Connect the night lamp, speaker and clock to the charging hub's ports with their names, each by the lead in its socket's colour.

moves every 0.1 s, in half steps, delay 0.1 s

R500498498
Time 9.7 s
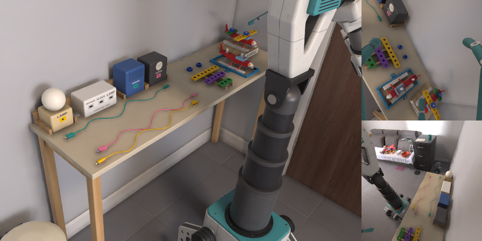C536 R584621630425558533517469594175t500404700i583548700m417548700e684639559

B499503500
B496509500
B492518500
R494494491 B488528500
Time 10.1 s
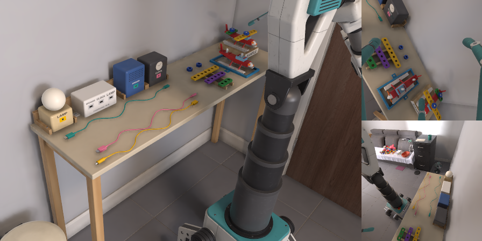C536 R584622629425558532517470594175t500404700i583548700m417548700e683639558

B484538500
B481546500
B478552500
B476556500
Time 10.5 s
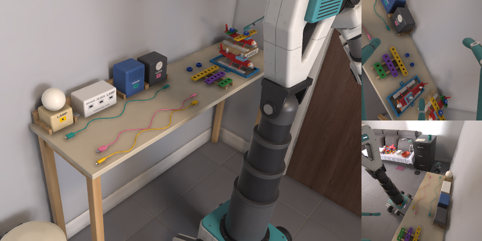C536 R576621612425558533517469594175t500404700i583548700m417548700e677639544

B474560500
B472563500
B472564500
B472564500
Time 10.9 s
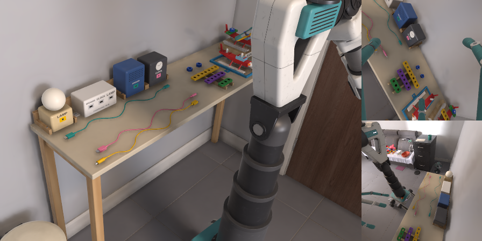C536 R564621586425558533517469594175t500404700i583548700m417548700e666639519

B473563500
B474561500
B476556500
B478550500
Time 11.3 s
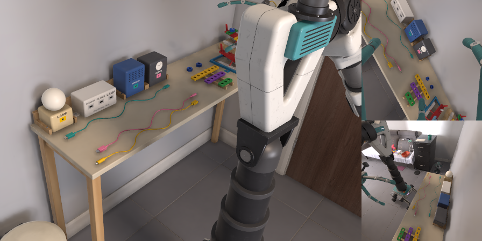C536 R553621559425558533517469594175t500404700i583548700m417548700e654639492

B481543500
B485535500
B489527500
B492518500
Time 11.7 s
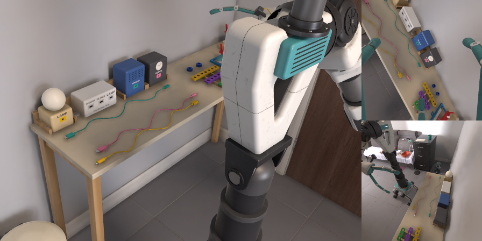C536 R545621542425558533517469594175t500404700i583548700m417548700e646639473

B496508500
hold
hold
hold
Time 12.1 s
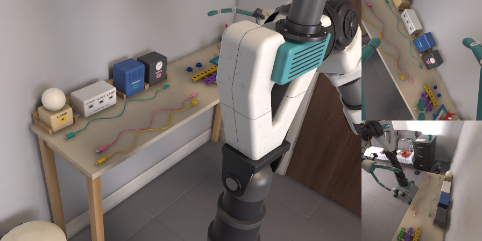C536 R544621539425558533517469594175t500404700i583548700m417548700e644639468

hold
hold
hold
hold
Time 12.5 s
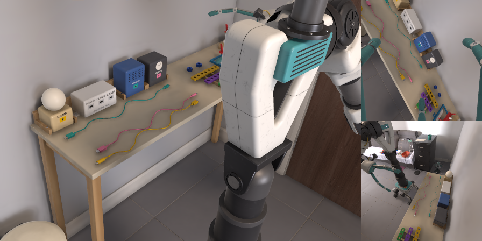C536 R545621540425558533517469594175t500404700i583548700m417548700e645639468

hold
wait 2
R500500498
R500510498e513500495
R500524498e524506495
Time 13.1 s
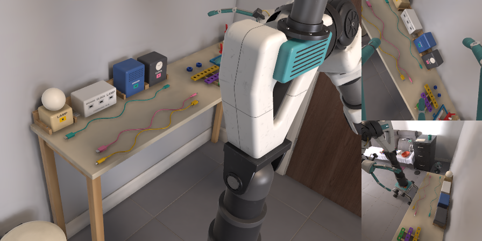C536 R544621539425558533517469594175t500404700i583548700m417548700e644639468

R500544498e529518494
R500558498e527532491
R498568498e520542486
R497564496e514544489
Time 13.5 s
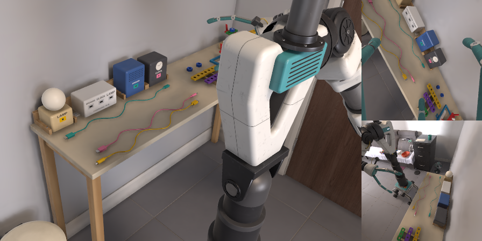C536 R544629540425558533517469594175t500404700i583548700m417548700e648641468

R497562496e511546492
R499560496e507548495
R500558498e505550495
R500558498500500500500e503552495
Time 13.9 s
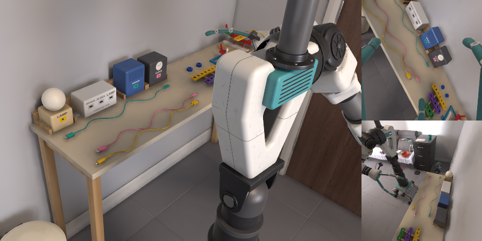C536 R544640539426558533517469594175t500404700i583548700m417548700e651648466

R498556498e503552495
R500552498e503550495
R500542498e502546502
R499526496e502534502
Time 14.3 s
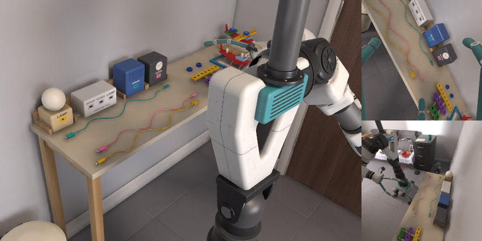C536 R544649540425558532517469594175t500404700i583548700m417548700e651657466

Re502518502
hold
hold
hold
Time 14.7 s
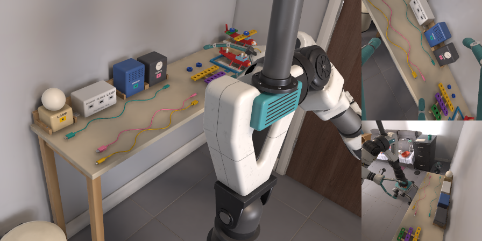C536 R544651539425558533517469594175t500404700i583548700m417548700e652661467

R500500498
hold
R495498497t500503500i498499500m502499500
R474498491494502499500t500508500i493496500m507496500
R444500483485506497500t500512500i490494500m510494500
R411500475475508497500t500511500i490495500m510494500
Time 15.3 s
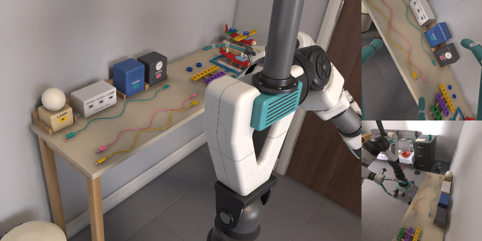C536 R542652539426559532517471594167t500410700i578545700m422545700e652660467

R388502469466510494500t500511500i491495500m509495500
R373502466462512495500t500511500i491495500m510495500
R371502465460512494500t500511500i491494500m509495500
R381502467464512495500t500511500i491494500m509494500
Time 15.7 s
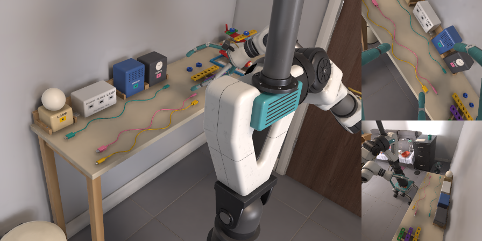C536 R525653534429566525522488597137t500426700i565538700m435538700e649652489

R398502469469510496500t500511500i491494500m509494500e452404630
R411500475473508497500t500511500i490495500m510494500
R416502476473508497500t500511500i490495500m510495500e419488577
R409500475473508497500t500511500i490495500m510495500e385548559
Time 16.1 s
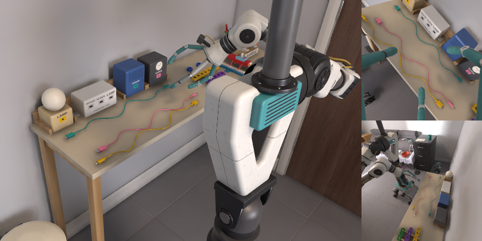C536 R508654529432572516528504596109t500440700i553531700m447530700e641636513

R400502471471508498500t500511500i490494500m510494500e362576546
R387502467469510496500t500512500i490494500m510494500e343572543
R376502463464510495500t500512500i490494500m510494500e334560537
R368502461462512495500t500512500i490494500m510494500e328550528
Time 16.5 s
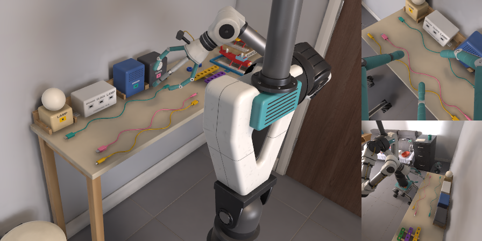C536 R493655525434575508533520592079t500455700i541524700m460523700e619645523

R364504460460512496500t500512500i490494500m511494500e334542517
R364508460460512496500t500513500i489494500m511494500e344534505
R364512460460512496500t500513500i489494500m511494500e354528492
R366520461460512496500t500513500i489494500m511494500e366526482
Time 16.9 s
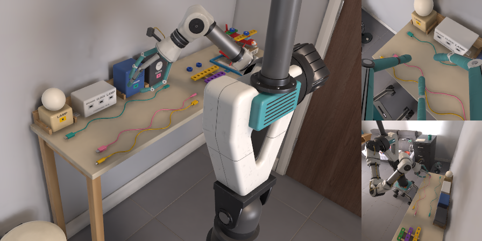C536 R471657518437577494540539583048t500472700i528516700m473516700e591652527

R370530461460512496500t500512500i489493500m511494500e378526473
R376544461460512496500t500506500i490494500m510494500e393530464
R382558462460514496500t500504500i495497500m505497500e406532458
R397572465460514496500t500503499i497498499m503498499e427538451
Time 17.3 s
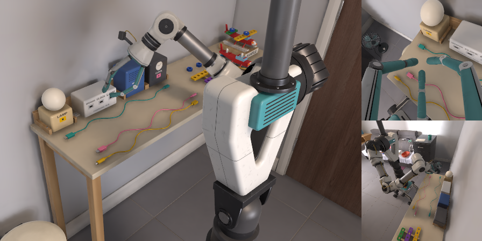C536 R450662512438576481546555570019t500485700i514508700m486508700e569657523

R416584468460514496500t500501500i498499500m501499500
R440588475460514496500
R459586480460512496500t500499500
R473572487465512497500
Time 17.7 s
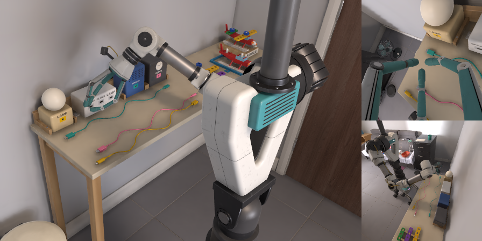C536 R436675506439572468553567552015t500486700i512507700m488507700e559663515

R482560489471510498500
R488538492481508498500
hold
hold
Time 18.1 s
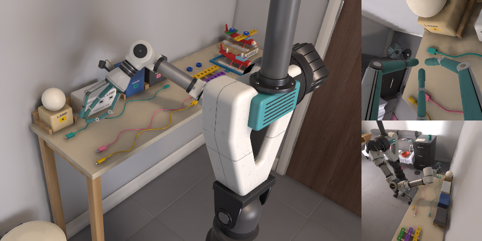C536 R433684504438568460556574538015t500486699i512507700m488507700e558667510

hold
R502500498
hold
R494508499
R480524502500498500500
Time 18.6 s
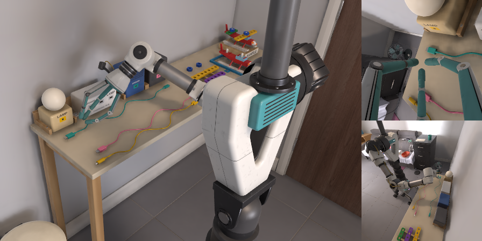C536 R433685504438568460557574537015t500486699i512507700m488507700e558668510

R464542505500496500500
R457554509500494500500e458498484
R455558509500492500500
R458558506
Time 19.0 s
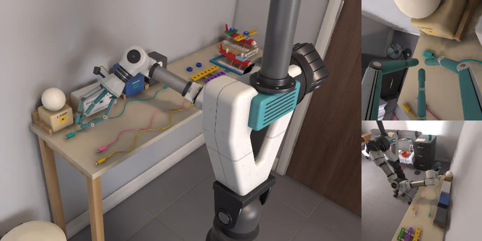C536 R428692505439568458556574538015t500486699i512507700m488507700e554668508

R468554502502496500500
R480546500
R489532498
hold
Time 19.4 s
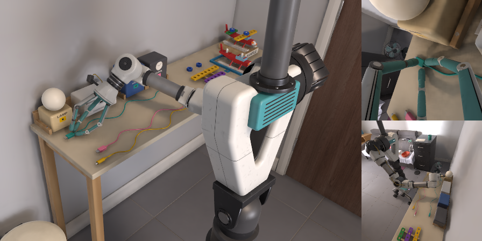C536 R423701506440568457555574539015t500486699i512507700m488507700e549667506

hold
R500504498500500500500
Ri501502500m500502500
Rm500503500
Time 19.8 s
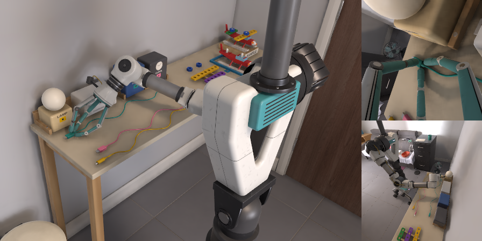C536 R422702506440568457555574540013t500486699i511505699m488505699e548667506

hold
R500492498i502503501m500504500
R500484498i502504501m500504501
R500484498m500504501
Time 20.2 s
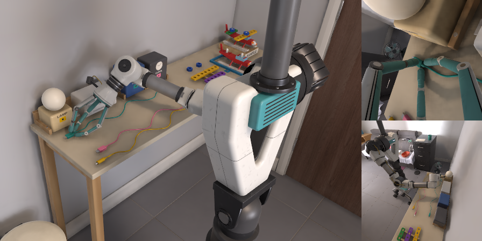C536 R422702506440567457555574539014t500486699i511506699m488506699e548667505

R498490498i501501501
R497504496i500499500m500499500
R497514496500498500500m500498500
R499516496
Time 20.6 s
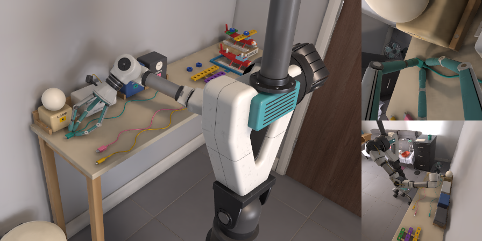C536 R422701506440568457555574540016t500486699i513508700m488508700e548667506

hold
hold
Ri500502501
Ri500503501m500504500
R499504496m500504501
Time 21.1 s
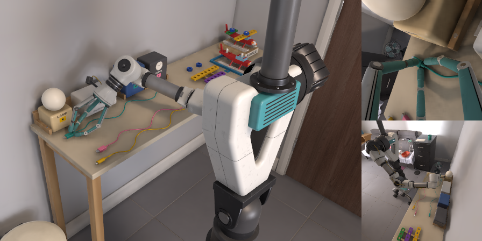C536 R422702506440567456554574540013t500486699i512504699m488504699e547667506

Rt500487500i483494495m518494495
hold
Rt500486500i488496497m512496497
Rt500489500i490501498m510501498
Ri490502498m509502498
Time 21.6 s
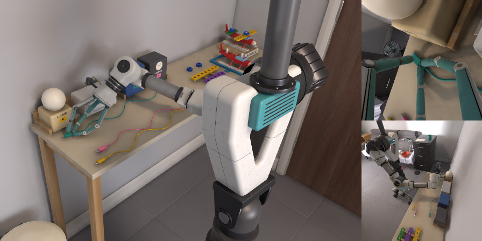C536 R422703506441568456555574540014t500472699i507501698m494500698e547667505

hold
hold
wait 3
R502486498
R502472498502502500500
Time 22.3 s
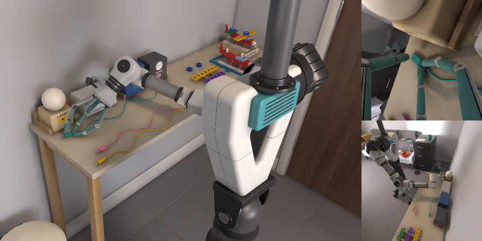C536 R422703506441567456555574540020t500465699i507502698m494501699e547667506

R504458499502510498500
R508452498503518495500e518502507
R516452499505530493500e527508505
R520454500506538491500e532510506
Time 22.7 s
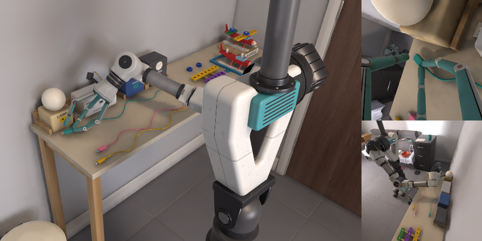C536 R423697507439569461558572537020t500465699i507504699m494503699e549667507

R525458503506544489500e536510507
R527462505506546489500e532508508
R530464506504546489500e527506505
R532466506502546491500
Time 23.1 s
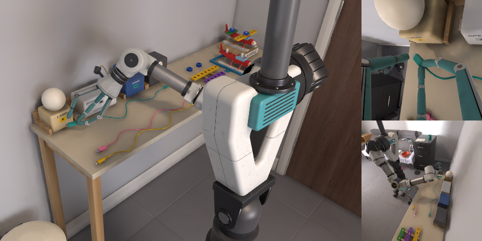C536 R426691509436574478570568524020t500465699i507504699m494503699e554668508

R534470507500546492500
R536474507501546494500
R536476509501546496500
R539482511502548498500
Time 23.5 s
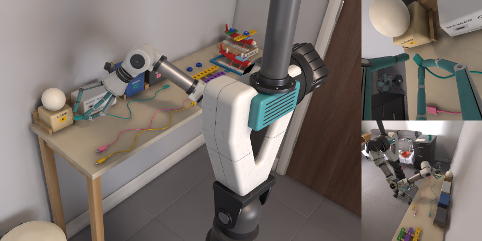C536 R432687511436577495576564506020t500465699i507504699m494503699e558670508

R541488510500548500500
R541494510500548502500
R541498510501546504500e527528470
R539504511503546505500e528532466
